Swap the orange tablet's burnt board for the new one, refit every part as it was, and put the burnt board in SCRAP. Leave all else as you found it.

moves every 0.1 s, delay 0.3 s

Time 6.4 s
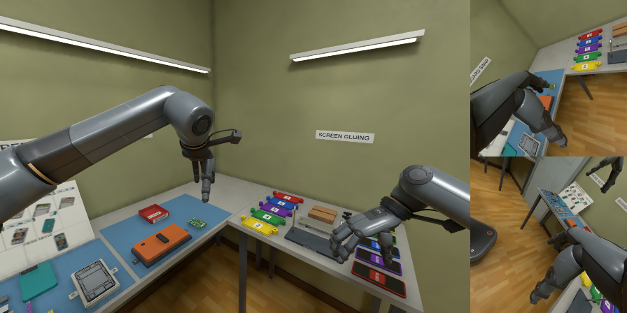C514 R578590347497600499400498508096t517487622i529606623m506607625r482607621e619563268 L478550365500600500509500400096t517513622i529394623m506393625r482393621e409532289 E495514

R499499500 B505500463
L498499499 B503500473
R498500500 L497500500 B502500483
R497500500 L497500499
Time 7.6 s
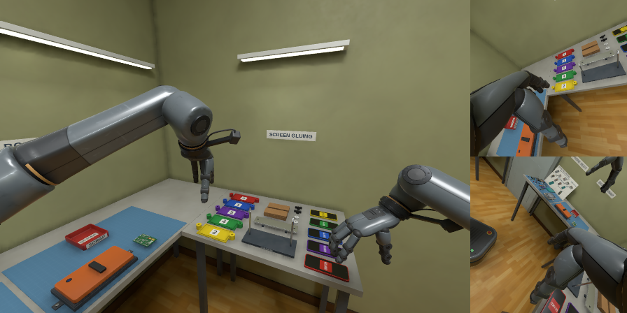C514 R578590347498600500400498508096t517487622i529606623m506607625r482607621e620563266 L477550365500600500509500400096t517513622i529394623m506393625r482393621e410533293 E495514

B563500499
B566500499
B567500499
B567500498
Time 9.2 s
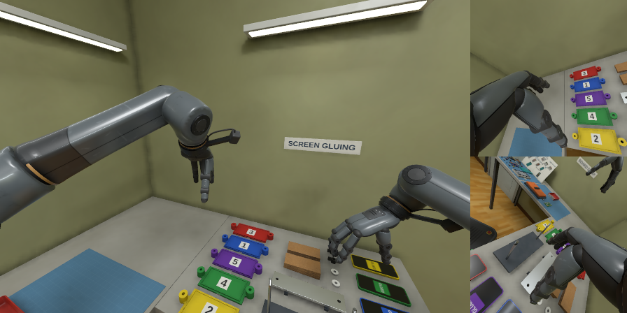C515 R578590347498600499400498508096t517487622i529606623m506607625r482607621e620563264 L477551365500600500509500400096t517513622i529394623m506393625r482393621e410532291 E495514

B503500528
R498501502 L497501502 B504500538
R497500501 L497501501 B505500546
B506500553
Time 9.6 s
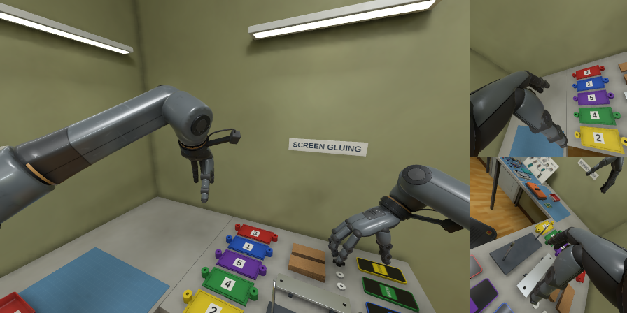C514 R578590347497600500400497508096t517487622i529606623m506607625r482607621e620563264 L477550365499600500509500400096t517513622i529394623m506393625r482393621e411533293 E495514

R499499500 B507500559
B508500565
R499500501 L499500500 B509500571
L498500500 B509500576
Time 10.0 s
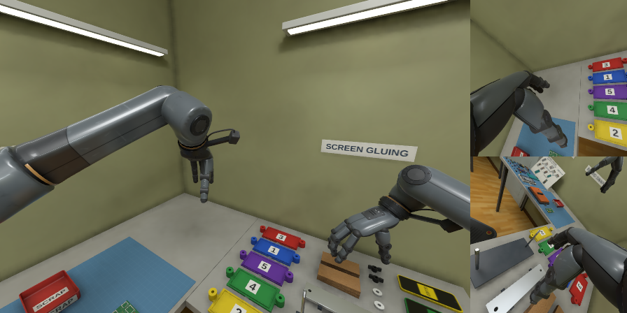C514 R577590347498600500400498508096t517487622i529606623m506607625r482607621e621563262 L477550365500600500509500400096t517513622i529394623m506393625r482393621e412533294 E495514

B510500580
B510501582
B510501583
R499500500500499500500 B510501583
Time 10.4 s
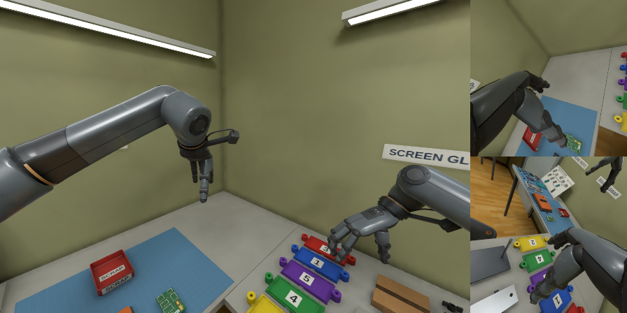C514 R577590348497600500400497508096t517487622i529606623m506607625r482607621e620563265 L476551365500600500509500400096t517513622i529394623m506393625r482393621e410533291 E495514

B510501581
B509501579
R500499499 B509501575
B509501570
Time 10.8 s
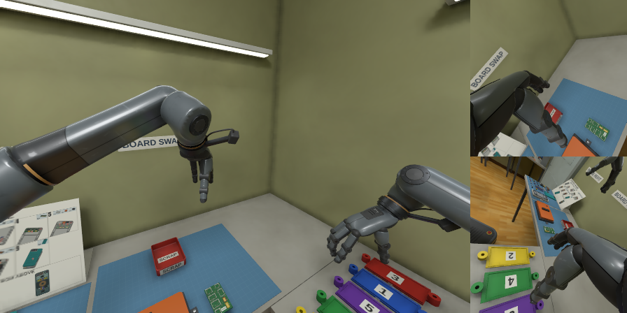C514 R577590348497600500400497508096t517487622i529606623m506607625r482607621e622564262 L476550365500600500509500400096t517513622i529394623m506393625r482393621e412533294 E495514

B508500565
R501500499 B507500558
B506500551
L501499499 B505500543
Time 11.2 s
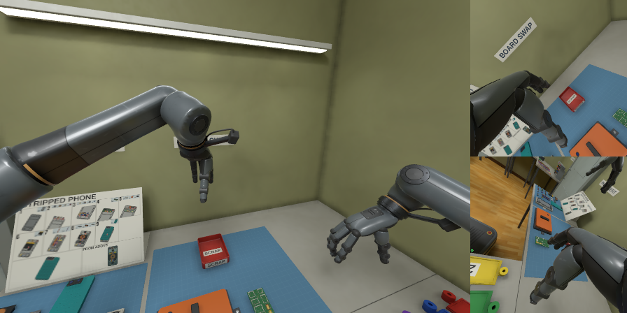C514 R577590348498600499400498508096t517487622i529606623m506607625r482607621e621564263 L476550365500600500509500400096t517513622i529394623m506393625r482393621e412533293 E495514

R501500499 B504500535
B503500526
R501500500500501500500 L502500500 B502500517
R502500499
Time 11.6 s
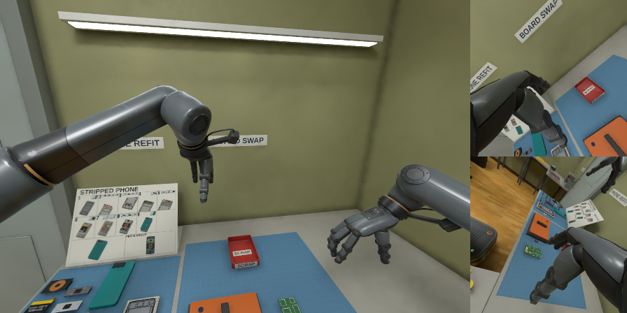C514 R577590347498600499400498508096t517487622i529606623m506607625r482607621e621564264 L477550365500600500509500400096t517513622i529394623m506393625r482393621e411533293 E495514

hold
hold
hold
L500500500
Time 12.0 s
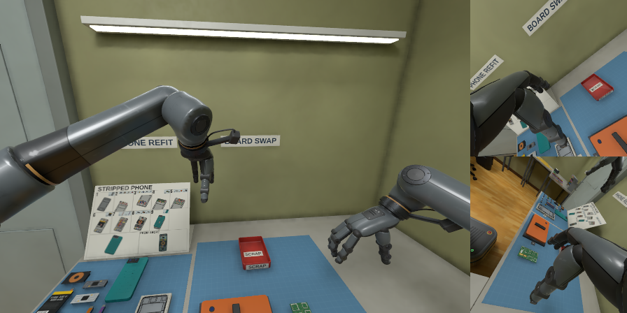C514 R578590347498600499400498508096t517487622i529606623m506607625r482607621e620563265 L477551365500600500509500400096t517513622i529394623m506393625r482393621e410533292 E495514

hold
hold
hold
E501505
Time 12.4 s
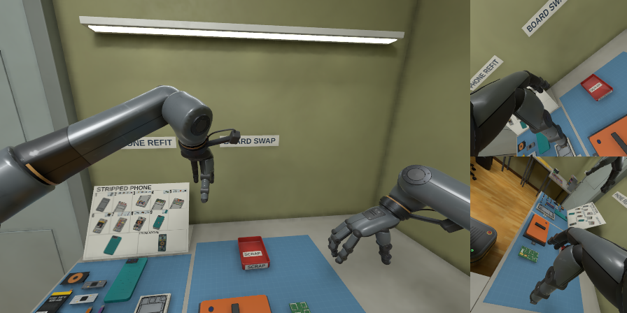C514 R578590347498600500400498508096t517487622i529606623m506607625r482607621e620563265 L477551365500600500509500400096t517513622i529394623m506393625r482393621e410533292 E495514

E503527
E507559
E510591
E513610
E513610
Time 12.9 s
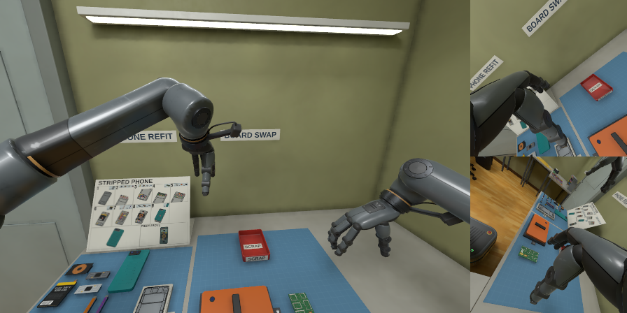C516 R578589347498600500400498509096t517487622i529606623m506607625r482607621e620563265 L478550366500600500509500400096t517513622i529394623m506393625r482393621e411532292 E495516

E511591
E507557
hold
hold
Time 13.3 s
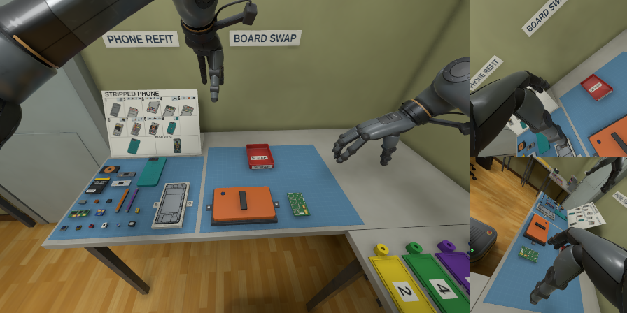C540 R584580345498600500401498514096t517487622i529606623m506607625r482607621e622554261 L484541369500600500504500400096t517513622i529394623m506393625r482393621e414523299 E498540

hold
hold
hold
hold
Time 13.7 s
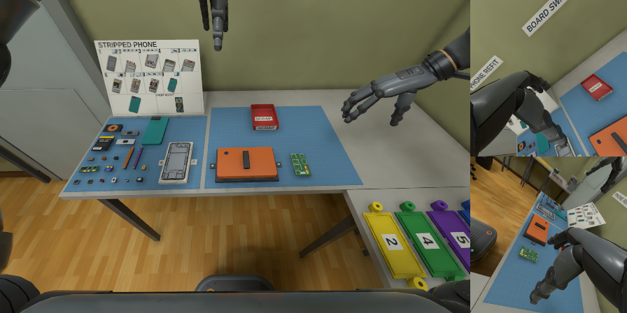C552 R587576346498600500401498516096t517487622i529606623m506607625r482607621e623550261 L488537372500600500501500400096t517513622i529394623m506393625r482393621e416519304 E500552

hold
Rm500493500r500499500
Rm500467495r502480501
Rm500445474r504449488
Ri500499500m500450458r505439458
Rm500474462r503460449
Rm500492480r500487463
Rm500498493r500499485
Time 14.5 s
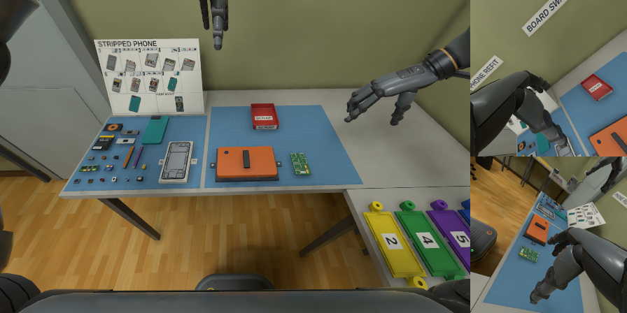C552 R587576346498600500401498516084t517487622i529606623m506570617r484580621e623550261 L488537372500600500501500400096t517513622i529394623m506393625r482393621e416519304 E500552

Rm500499495r500500495
R499500500t500503501i499492502m500500496 L500501499t500498501i500502501m500503500r500503500
R492502501t500508502i499487502 L502507495501500500500t500492502i499508501m500508500r501508500
R484505502t500512501i499485498 L503514489t500489501i499511501m500512500r501512500
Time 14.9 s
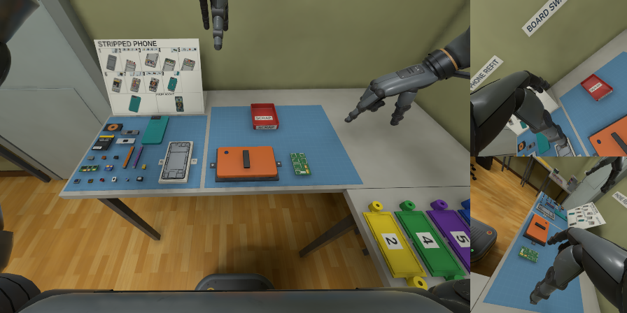C552 R587576346498600500401498516071t517487622i529605624m506544579r487540569e623550261 L488537372500600500501500400096t517513622i529394623m506393625r482393621e416519304 E500552

R472509503t500511501i499489495 L506525482502500500500t500489501i499512500m500512500r501512500
R462513504t500510497i499490488 L508534475504500500500t500489500i499511500m500512500r501512500
R455515504t500511491i499489487 L509539471504500500500t500489500i499512500m500512500r501512500
R453516504t500513485i499490490 L510542469504500500500t500489500i499512500m500512500r501512500
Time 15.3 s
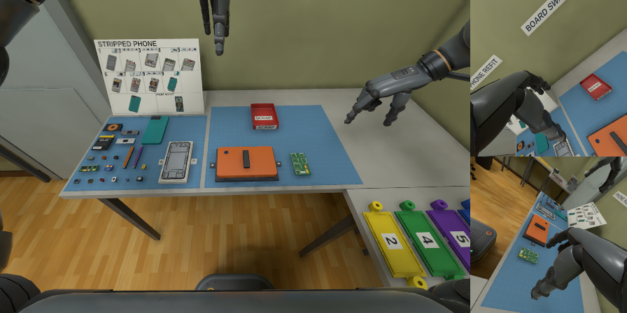C552 R583577346498600500401498516056t517495624i528591625m506544575r487540567e623551261 L489540369500600501501501400087t517505624i528403625m506401625r483401621e414520303 E500552

R452516505501499500500t500511487i499490495 L511542469504500500500t500489500i499505500m500510500r501506500
R452517505t500509493i499491499e490514520 L511542469504500500500t500497500i500505500m500505500r500505500
R452517505t500509498i499495500e489512520 L510542469504500500500t500498500m500503500r500503500
R452517505t500505499i500496500 L510543469504500500500t500497500
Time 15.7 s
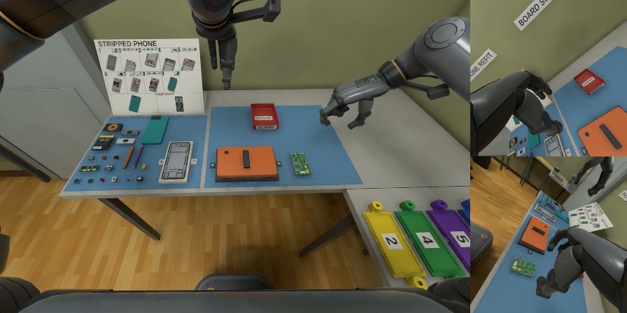C552 R568583347498600499401498516035t517509618i527578611m506544575r487540567e621556267 L492554359500600506501506400061t517493624i527416625m506415625r484415621e409525302 E500552

R452517505 L511542469504501500500t500491499i500504499m500503499
R453517505t500501500 L511542468504501500500t500499500i500501500m500501500
R458516504500499500500t500502500 L510540470505500500500t500501500
R464516504t500503500 L510538472506500500500t500502500m500499500
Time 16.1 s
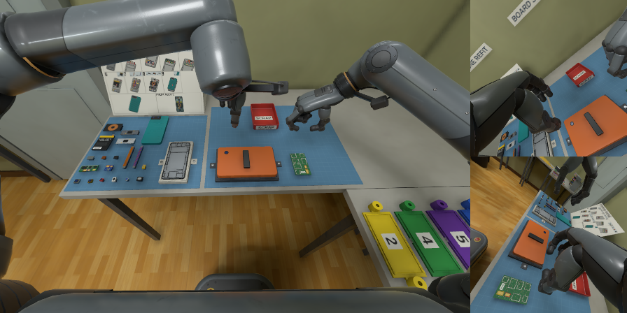C552 R544591350498600500401498515017t517522608i526568609m506544575r487540567e615563276 L498575344500599514501514401047t517486624i526422625m506423625r485422621e408529303 E500552

R469516503t500501499i500498499r500500499 L509533475505500500500m500499500
R473516503t500505498i499494498m500500497r500500497 L507528479
R475517502t500501500i500499500m500500499r500500499 L506526481
R475518502t500501501i500502501m500500501r500500501 L506526481
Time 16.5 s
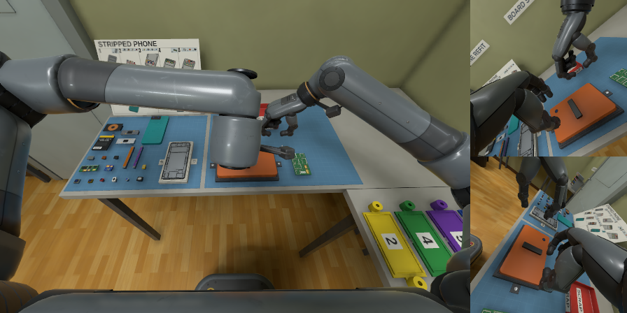C552 R526599352498600499401499514014t517524608i526566609m506544575r487540567e607569285 L502593331500598522500522402044t517484624i526423625m506424624r485422621e415535308 E500552

R476519502 L507526481e521509507
R478520502m500500501 L507525481e528498506
R482518502i500501500 L507525481e532490505
R487515501e493506504 L507525482e533491504
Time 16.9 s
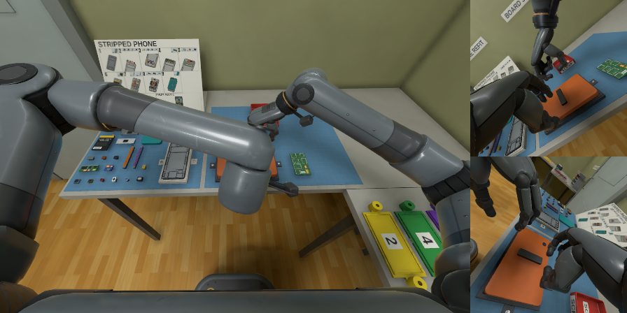C552 R515605353498600499401498514010t517527607i525563608m506544574r487540566e601574290 L505603323500597524501524403044t517483623i526423625m506423624r485422621e422542311 E500552

R493507501 L506520485e529491503
L504516488e525494501
R500500499 L502509492e515497500
Le504499500
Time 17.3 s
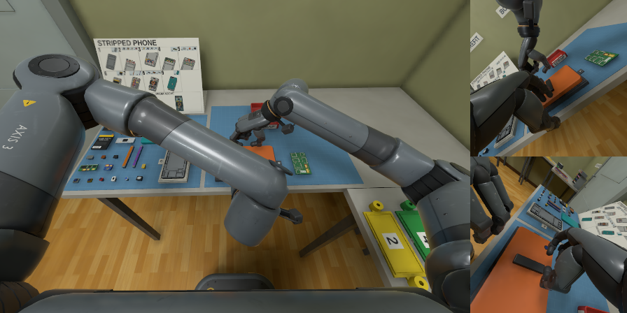C552 R506613354498600499401498514011t517527608i526566609m506544575r487540567e596577293 L508616314500597524501524403044t517483623i526423625m506423624r485422621e435539314 E500552

hold
hold
R501505501 L500504505
R501511503 L501507510
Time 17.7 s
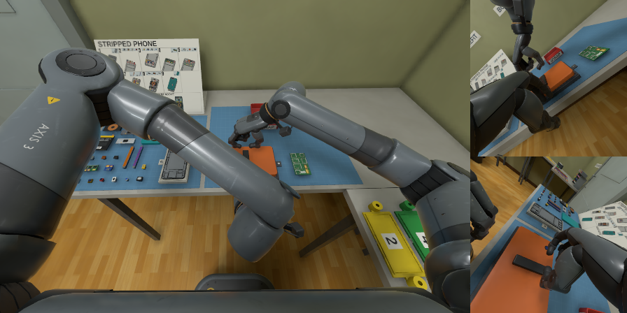C552 R505614354498600500401498514011t517527608i526566609m506544575r487540567e596577293 L509620311500597524500524403044t517483623i526423625m506423624r485422621e442538314 E500552

R501515504500499500500 L502509512
R501515504 L502510513
R501513503 L501510513500499500500
R501511501 L501509512
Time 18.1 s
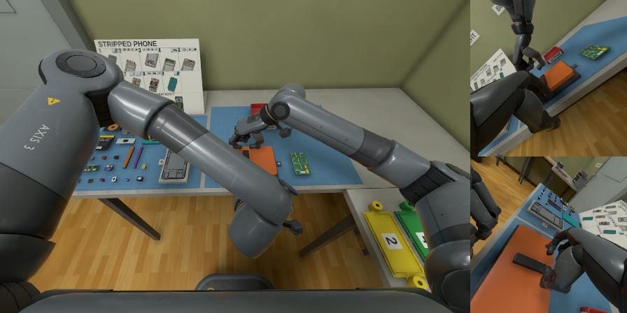C552 R506617354498600500401498515012t517527608i526566609m506544575r487540567e595578293 L510622313500597524500524403044t517483623i526423625m506423624r485422621e441538314 E500552

R501509500 L501507510
R500508499 L501506509
R499506499 L500503507
R500505500 L500501505
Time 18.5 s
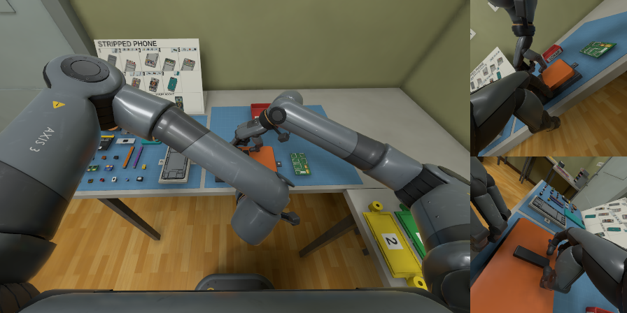C552 R506622356498600499401498514012t517527608i526566609m506544575r487540567e594580293 L510626318500597524501524403044t517483623i526423625m506423624r485422621e441540314 E500552

L500501506
R500503500 L500501506
Rt500499500 L500502505m500495501
L499502504
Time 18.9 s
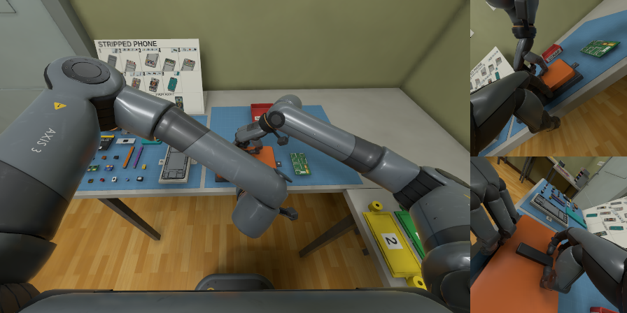C552 R506625356498600500401498514011t517527608i526566609m506544575r487540567e594581293 L511628322500597524501524403043t517483623i526423625m506425624r485422621e441540315 E500552

Lm500493502
Lm500492502
Rt500499501 Lm500490502
R500501501
R500499501 Lm500489503
R500498501t501499501 Lm500488503
R500497501 Lm500487503
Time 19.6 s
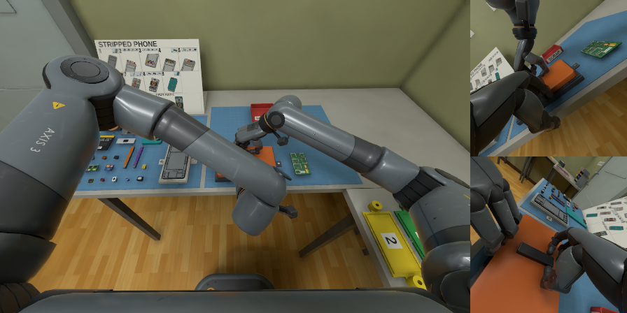C552 R506625356498600500401498514011t517527607i526566609m506544575r487540567e594581293 L510627323500597525501525403042t517483623i526423625m506427623r485422621e440540315 E500552

Lm500487502
R499499502 Lm500487502
Rt500503499i500498500 Lm500486502
Rt500505499i500495500
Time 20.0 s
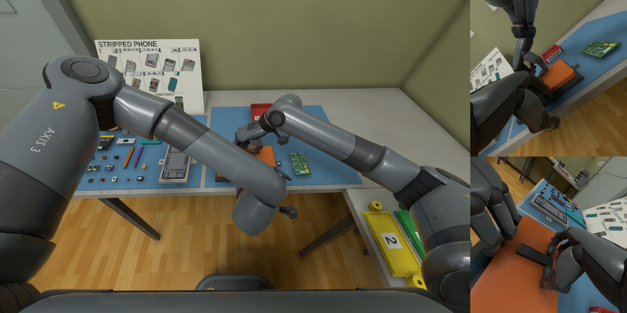C552 R506624356498600500401498514012t518526608i526566609m506544575r487540567e594581293 L510627322500597525501525403042t517483623i526423625m506426625r485422621e440540315 E500552

Rt499505500 Lm500485501
Rt500499500i500495500
Rt500502498i500496498m500500499 Lm500484501
Rt502512494i499489493m500500497r500500497
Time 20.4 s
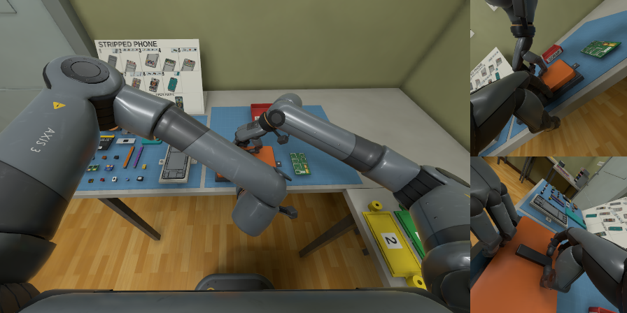C552 R506624356498600500401498514008t518528608i525563609m506544575r487540567e594581293 L510627322500597525501525403043t517483623i526423625m506426625r485422621e440540315 E500552

Rt503522490i499482488
Rt503523489i498480487m500500497r500500497 Lm500484502
Rt503524488i498478486m500500497r500500497
Rt504524487i498478485m500500497r500500497 Lm500483502
Rm500500497r500500497
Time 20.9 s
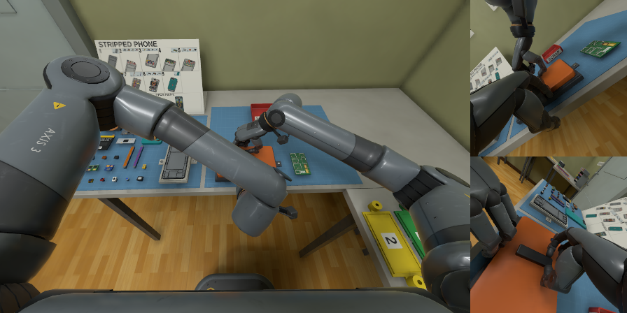C552 R506624356498600500401498514007t517529607i525561609m506544572r487540564e594581293 L510628322500597525501525403043t517483623i526423625m506425624r485422621e440540315 E500552

Rm500500497r500500497
Lm500483501
Rt504524487m500500497r500501497
R500501502 L500501508m500482501
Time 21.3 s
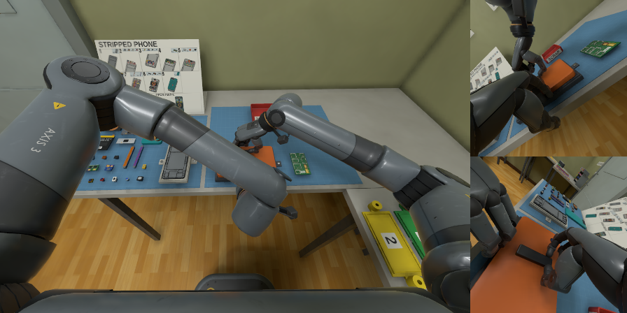C552 R506624356498600500401498514007t517529608i525561609m506544568r487541561e594581293 L510628322500597524501524403043t517483623i526423625m506424625r485422621e440540315 E500552

R500499502 L499501509
R500498502m500501498r500501499
R500497502 Lm500481502
R500495502 Lm500480502
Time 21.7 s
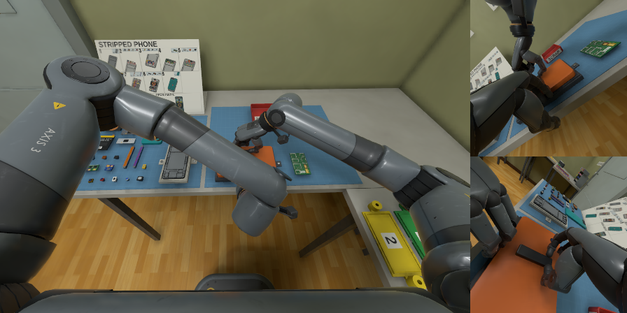C552 R506624356498600500401498514006t517530608i525562609m506544565r487541557e594581293 L511628322500597524501524403043t517483623i526423625m506425624r485422621e440540315 E500552

R499494502
R499493502i498477482r500501500 Lm500479502
R499492502t504526485i498475481 Lm500478502
hold
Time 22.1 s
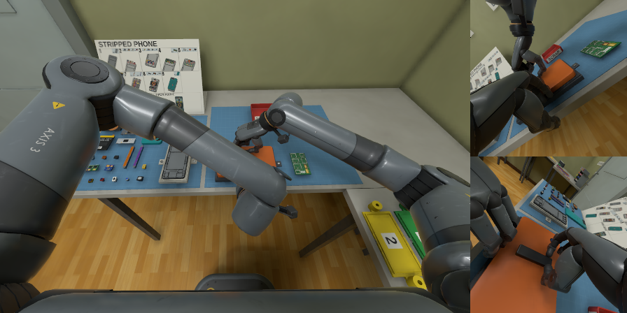C552 R506623356498600499401498514006t517530608i525562610m506545564r486542557e594581293 L510628322500597524501524403043t517483623i526423625m506426624r485422621e440540315 E500552

Lm500478502
hold
Lm500477502
L500502508
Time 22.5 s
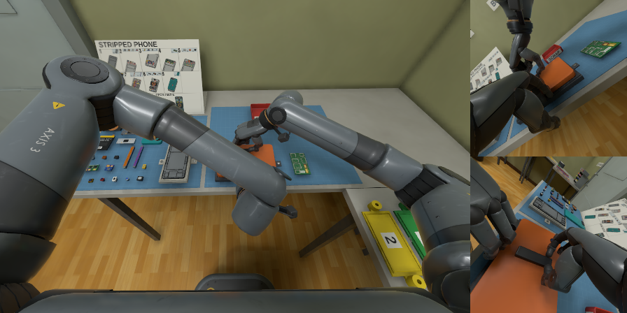C552 R506621356498600500401498514006t517530609i525561610m506545564r486543557e594580294 L510627323500597524501524403043t517483623i526423625m506425624r485422621e440540315 E500552

Rt504524486i498477483 L500502505
Rt504523487i498478484 L500502501m500477501
Rt504522488i498478485 L500502498m500478501
L500501496
Rt504521489i499479486 L500501493m500485500
L500501491m500491500
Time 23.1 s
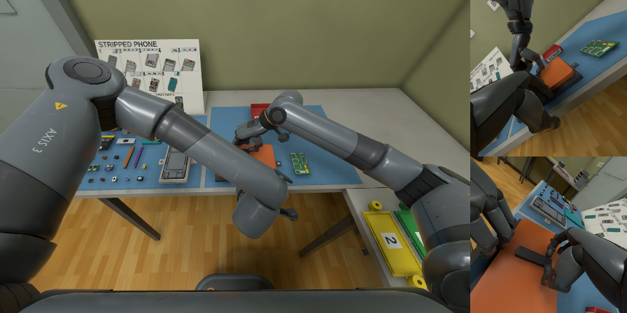C552 R506621356498600500401498514006t517530609i525561610m506545564r486543557e594580293 L510628321500597525502525403046t517483623i526423625m506419626r485422621e441541315 E500552

L500501493m500498500
L500500497m500510500
R500497503 Lm500516499
R500494503 Lm500514498
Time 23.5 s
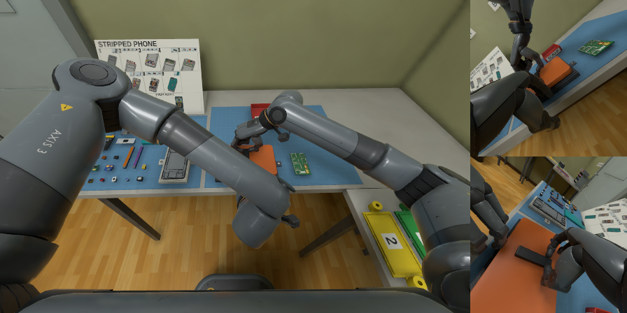C552 R506621355498600500401498513007t517530609i525561611m506545564r486543557e594580293 L511628317500597524501524403053t517483623i526423625m506404626r485422621e442541315 E500552

R500492503
R500491502 Lm500503499
R499489501i499482487
R499489501 Lm500501500
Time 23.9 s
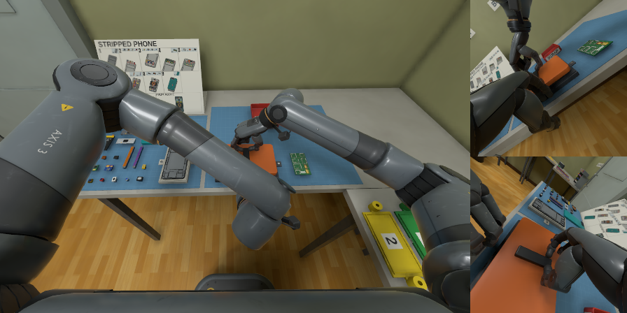C552 R506620355498600500401498513007t517529609i525561611m506545564r486543557e594579293 L511628317500597524501524403046t517484623i526423625m506419625r485422621e443541315 E500552

R500494500
R501497499
hold
hold
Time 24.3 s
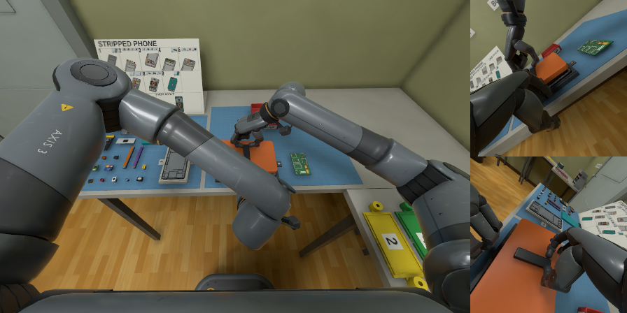C552 R506615356498600500401498514007t517529609i525560610m506545564r486543557e595578294 L511628316500597524501524403044t517483623i526423625m506423624r485422621e443541314 E500552

R507498500t504521488 L500492499
R517496501499500500500t504521489i499483488 L499483499
R530495501t504520489 L496472499e488484498
R540495501499500499500 L491464499e481478496
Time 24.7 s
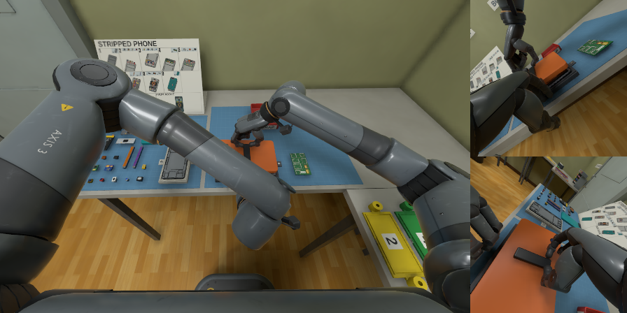C552 R506615356498600500401498514007t517529609i525560610m506545564r486543557e595578294 L511628316500597524501524403044t517483623i526423625m506423624r485422621e443541314 E500552

R547496501498500499500t504520490i499484489 L482460498e472473493
R550497502498500499500t504519490 L474460497
R551499502498500498500 L470464497
R551500502498500498500 L472469497
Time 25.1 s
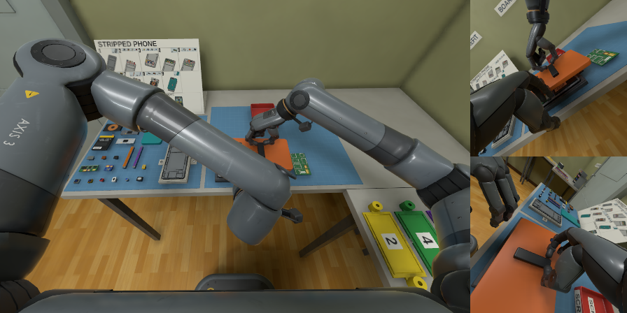C552 R520613356499600499401499514007t517529609i525560610m506545564r486543557e601575290 L508615316500597524501524403044t517483623i526423625m506423624r485422621e437534313 E500552

R551501502498500499500 L479476498
R551502501498500499500 L487484499
R552502502498500498500e511489489 L494492499
R552503502498500498500e509489491
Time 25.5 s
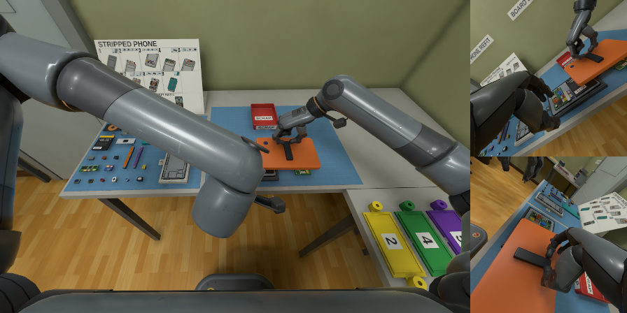C552 R543613357500600496401501514007t517529609i525560610m506545564r486543557e609571282 L496600315500597524501524403044t517483623i526423625m506423624r485422621e422523307 E500552

R551504502498500499500
R551505501498500499500
R550507501498500498500
R549508502498500498500
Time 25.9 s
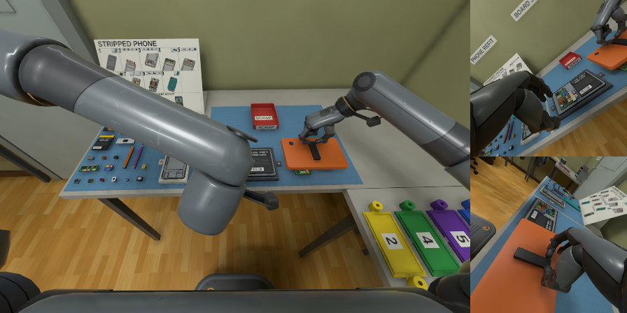C552 R565614358502600494401503513007t517529609i525560610m506545564r486543557e614567277 L493596314500597524501524403044t517483623i526423625m506423624r485422621e416520304 E500552

R547511502
R542514501499500498500
R529517500498500498500
R516516500
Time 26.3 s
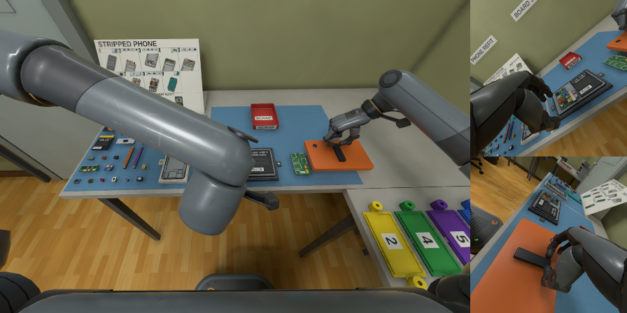C552 R585617359503600491401504513007t517529609i525560610m506545564r486543557e615566276 L493596314500597524501524403044t517483623i526423625m506423624r485422621e416520304 E500552

R507513500
R501510500
R499508500
R500506500
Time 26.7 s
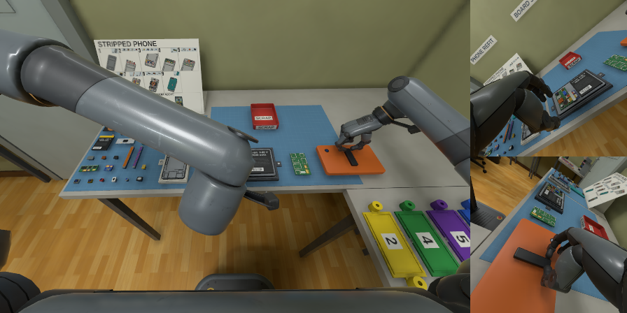C552 R599624359504599489401506514007t517529609i525560610m506545564r486543557e613568277 L493596314500597524501524403044t517483623i526423625m506423624r485422621e416520304 E500552

R500503500
hold
hold
hold
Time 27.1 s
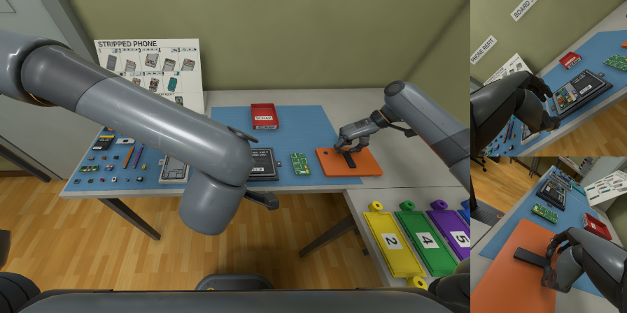C552 R599627360505599490401506513007t517529609i525560610m506545564r486543557e613570278 L493596314500597524501524403044t517483623i526423625m506423624r485422621e416520304 E500552

L500502499498500500500
L501505496496499499500
L502507493493498497500
L503510490490497496500e495504501
L504513487486496494500e496504499
L506514483483495493500e494507500
